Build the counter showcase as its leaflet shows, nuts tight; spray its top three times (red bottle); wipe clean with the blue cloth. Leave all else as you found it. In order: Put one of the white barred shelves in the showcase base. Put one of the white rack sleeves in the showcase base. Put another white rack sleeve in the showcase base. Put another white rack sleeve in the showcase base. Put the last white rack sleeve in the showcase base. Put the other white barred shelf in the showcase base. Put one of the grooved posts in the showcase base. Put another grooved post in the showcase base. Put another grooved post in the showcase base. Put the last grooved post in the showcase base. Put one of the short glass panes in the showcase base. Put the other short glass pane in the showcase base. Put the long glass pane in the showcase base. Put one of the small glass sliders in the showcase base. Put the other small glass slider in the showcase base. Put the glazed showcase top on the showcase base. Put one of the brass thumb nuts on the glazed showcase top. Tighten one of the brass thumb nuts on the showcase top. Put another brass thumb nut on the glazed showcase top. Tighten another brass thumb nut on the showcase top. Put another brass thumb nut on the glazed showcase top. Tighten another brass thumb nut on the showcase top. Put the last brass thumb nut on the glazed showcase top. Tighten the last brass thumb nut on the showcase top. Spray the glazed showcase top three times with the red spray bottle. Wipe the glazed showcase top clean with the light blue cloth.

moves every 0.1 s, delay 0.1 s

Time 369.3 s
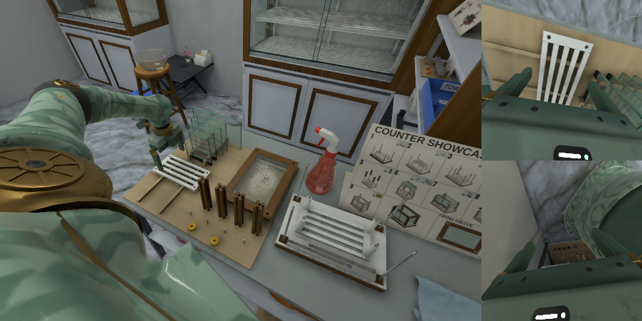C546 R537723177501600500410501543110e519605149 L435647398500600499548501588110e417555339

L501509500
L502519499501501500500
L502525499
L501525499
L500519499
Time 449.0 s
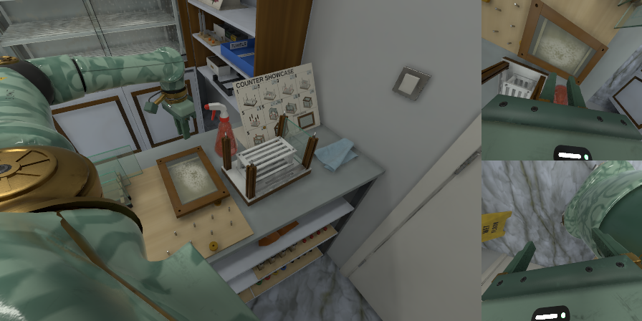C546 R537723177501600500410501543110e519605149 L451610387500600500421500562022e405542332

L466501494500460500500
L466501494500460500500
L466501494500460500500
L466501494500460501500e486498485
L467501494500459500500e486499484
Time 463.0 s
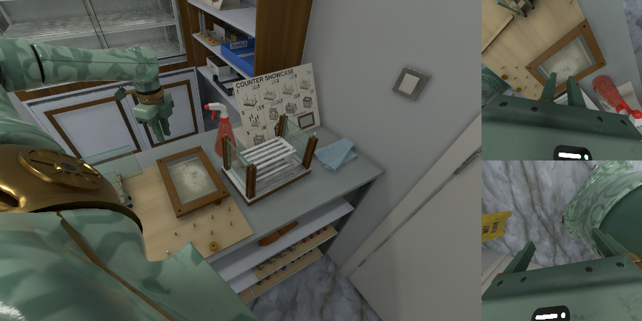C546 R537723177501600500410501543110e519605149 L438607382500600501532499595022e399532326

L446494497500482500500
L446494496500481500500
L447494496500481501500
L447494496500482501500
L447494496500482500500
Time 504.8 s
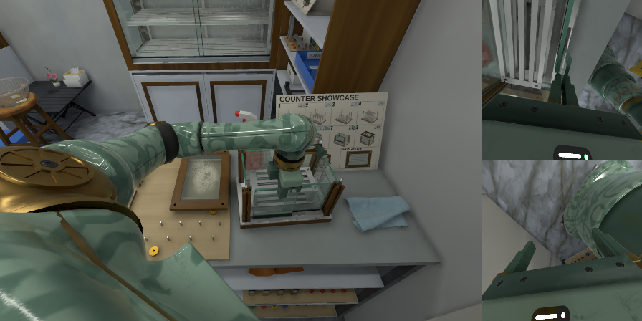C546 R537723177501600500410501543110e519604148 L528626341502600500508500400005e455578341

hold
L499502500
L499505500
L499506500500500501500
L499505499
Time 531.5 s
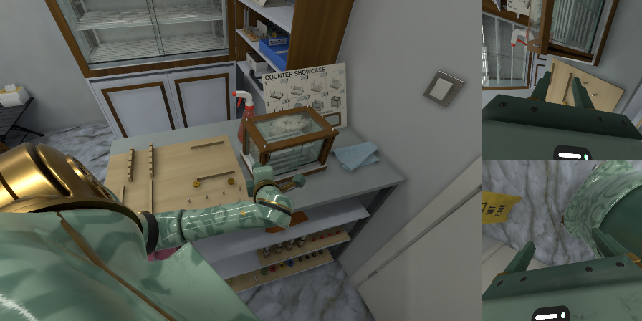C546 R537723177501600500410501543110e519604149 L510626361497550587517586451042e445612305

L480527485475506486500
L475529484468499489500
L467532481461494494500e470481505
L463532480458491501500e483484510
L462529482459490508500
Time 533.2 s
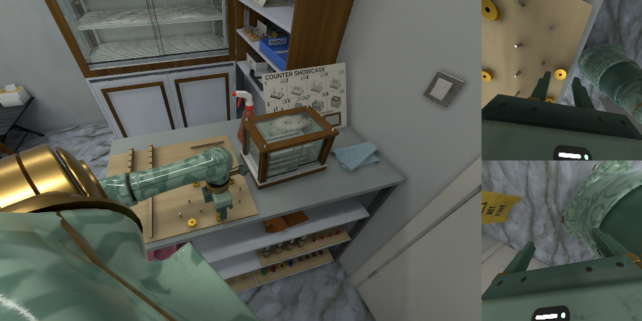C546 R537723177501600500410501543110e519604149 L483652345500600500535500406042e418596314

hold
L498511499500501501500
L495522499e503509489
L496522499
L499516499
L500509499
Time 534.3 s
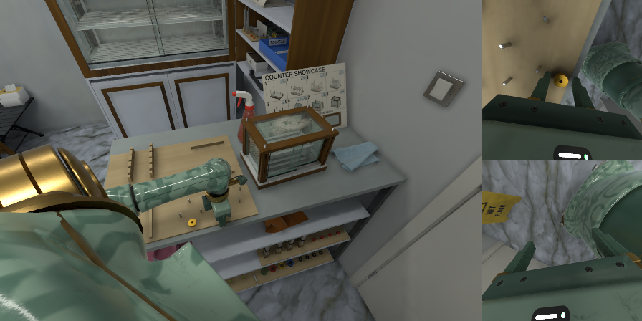C546 R537723177501600500410501543110e519604149 L482662344500600500534500406033e419599310

hold
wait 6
L500486500
L500472500
L500461500e492484514
L500453500e492480519
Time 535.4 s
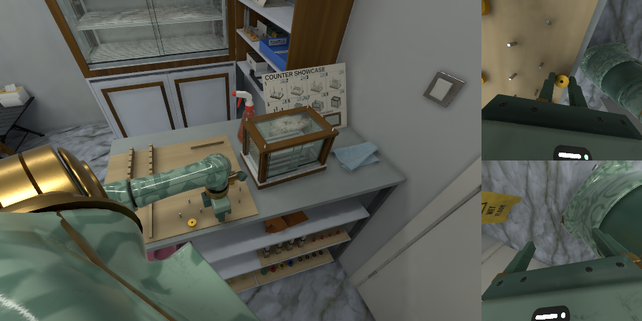C546 R537723177501600500410501543110e519604149 L482656344500600500534500406026e418597312

L500449501e492474524
L500449501e493468526
L500449501e494464526
L500449501e495463525
L500450500499499500500e496463522
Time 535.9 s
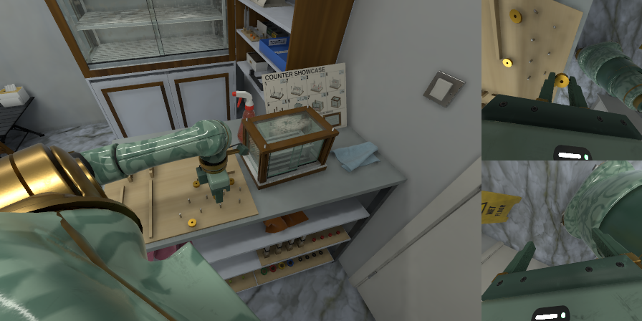C546 R537723177501600500410501543110e519605149 L482626344500600501534501406026e413578327

L500453500
L500462501
L500474500
L500487500
hold
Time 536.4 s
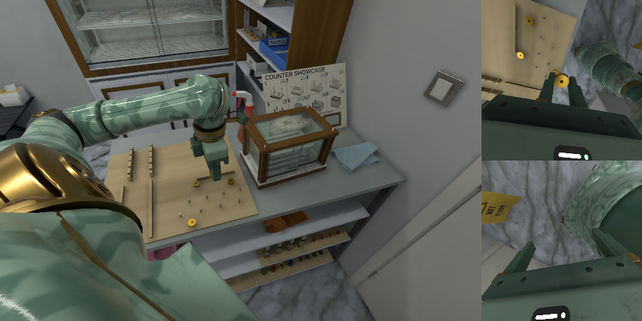C546 R537723177501600500410501543110e519604149 L482606344500600500534500406026e412564333

L500499500
hold
hold
B502499501
B506498501
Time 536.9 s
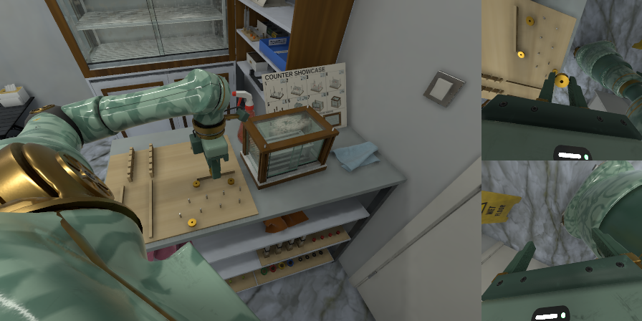C546 R537723177501600500410501543110e519604149 L482606344500600500534500406026e412564333

B510498500
B515497500
B519496500
B523495500
B527494500
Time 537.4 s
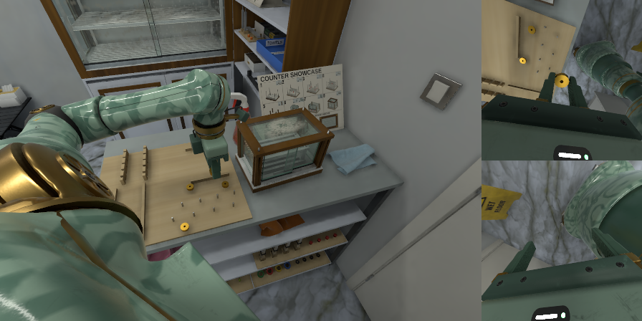C546 R537723177501600500410501543110e519604149 L482606344500600500534500406026e412564333

B530494500
B532494500
B534493500
B536492501
B538492501
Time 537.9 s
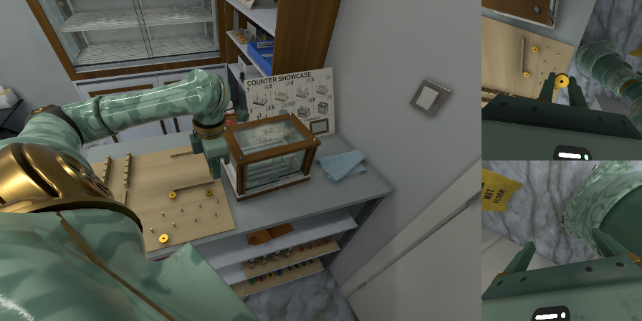C546 R537723177501600500410501543110e519604149 L482606344500600500534500406026e412564333

B539492500
B539492500
B538492500
B537492500
B536492500
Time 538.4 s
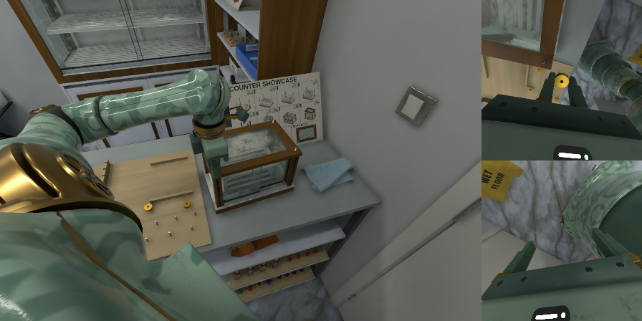C546 R537723177501600500410501543110e519604148 L482606344500600500534500406026e412564333

B534493501
B532494501
B529494500
B526494500
B522495500
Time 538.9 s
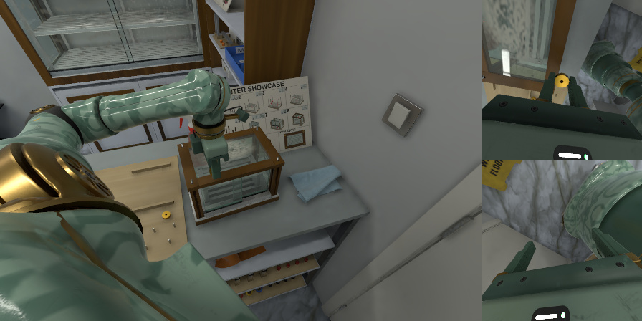C546 R537723177501600500410501543110e519604148 L482606344500600500534500406026e412564333

B518496500
B514497500
B510498500
B506499500
hold
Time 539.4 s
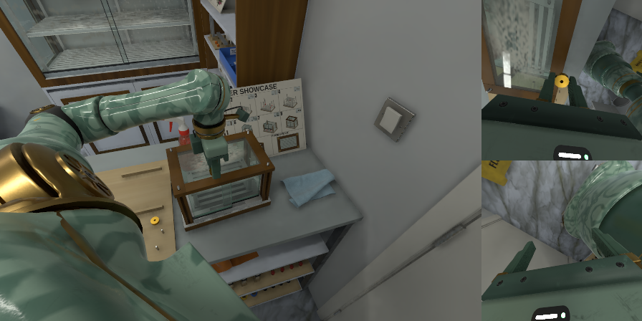C546 R537723177501600500410501543110e518604148 L482606344500600500534500406026e412564333

hold
hold
hold
hold
L502499505500486500500
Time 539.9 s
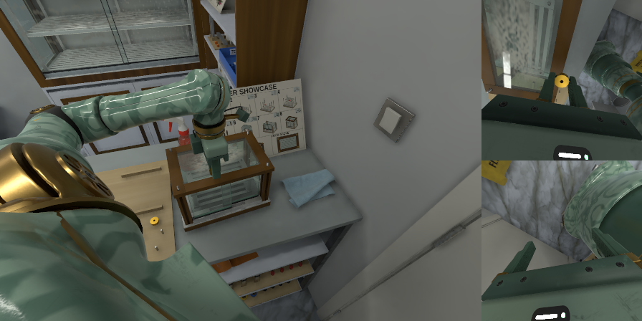C546 R537723177501600500410501543110e518604148 L482606344500600500534500406026e412564333

L503499509500472500500
L504498512500466500500
L504498513501463500500
L504499514501462501500
L504499514500462501500
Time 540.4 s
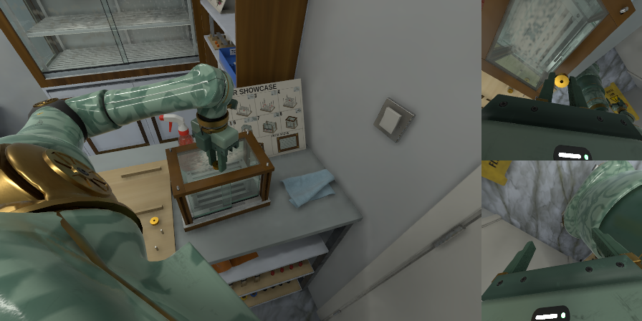C546 R537723177501600500410501543110e519604148 L484605350500600500580500440026e414562335

L504498513500462500500
L504498513501461500500
L504499513501461501500
L505499513501462501500e508503504
L505499514501462500500e509503504
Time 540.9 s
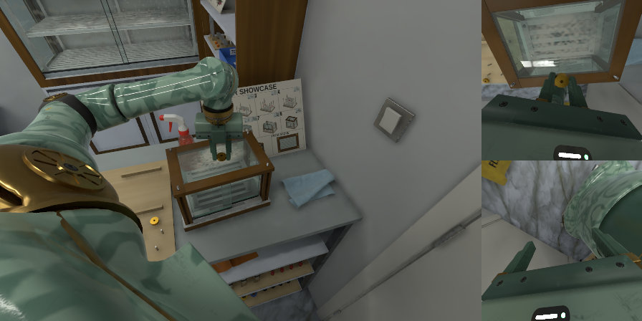C546 R537723177501600500410501543110e519604149 L486605357500600500600500510026e417560338

L504499514500462500500
L504498513500461500500
L504498513501461500500
L504498513501462501500
L504498513500462501500
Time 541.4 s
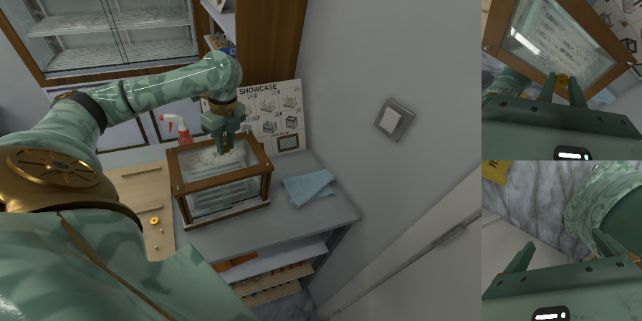C546 R537723177501600500410501543110e519604148 L489604365500600500566500575026e421560340

L505499514500461500500
L504499513501462500500
L504498512501466500500
L504498511501468500500
L503499511500466500500
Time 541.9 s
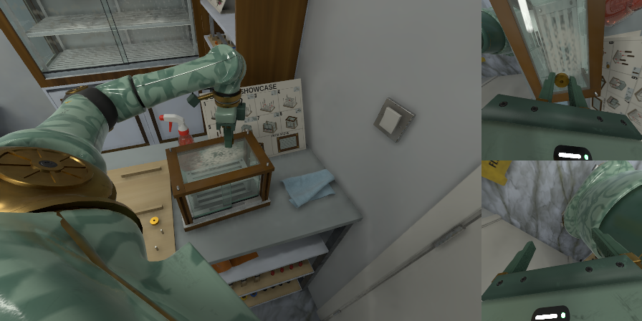C546 R537723177501600500410501543110e519604148 L492604373500600500496500600026e427559343

L503499512500464500500
L504498513500462500500
L505498514501462501500
L505498514501462501500
L504499513501461500500
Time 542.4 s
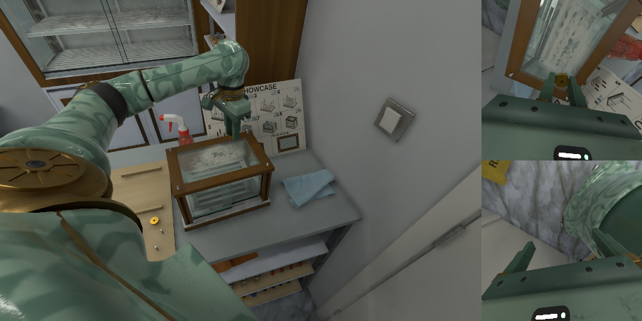C546 R537723177501600500410501543110e518604148 L494603380500600500431500572026e432557345

L504499513501461500500
L504498513500462500500e511501503
L504498513500462500500
L504499513501461500500
L504498513501461500500
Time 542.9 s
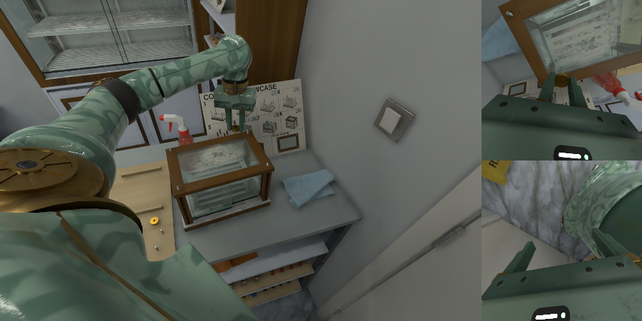C546 R537723177501600500410501543110e519604148 L496603388500600500400500505026e437557347

L504498513501462500500
L504498514501462500500
L504498514501462500500
L504499513500462500500
L505499513500462500500
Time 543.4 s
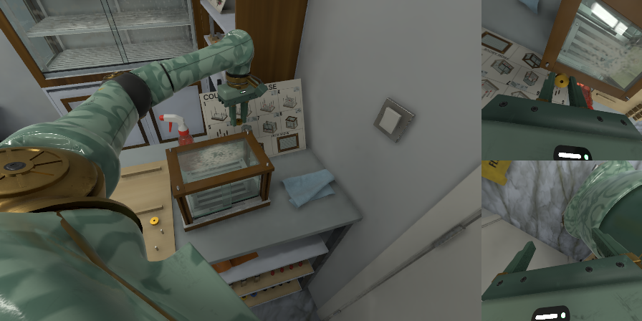C546 R537723177501600500410501543110e519604149 L498602395500600500418500442026e442555348

L504504513501463501500
L503510511501467501500
L502516507501479500500
L501519502
L499512500501499500500
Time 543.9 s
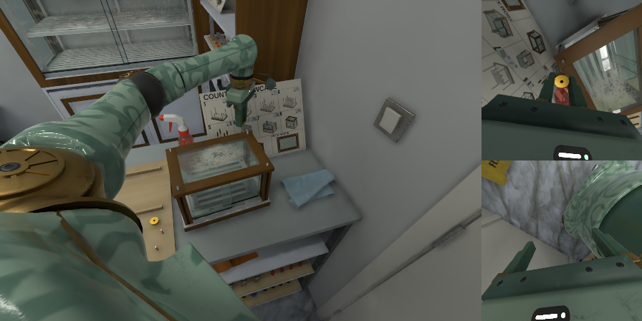C546 R537723177501600500410501543110e519604148 L500608400500600499461499408026e449555349

hold
hold
hold
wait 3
L501500500
hold
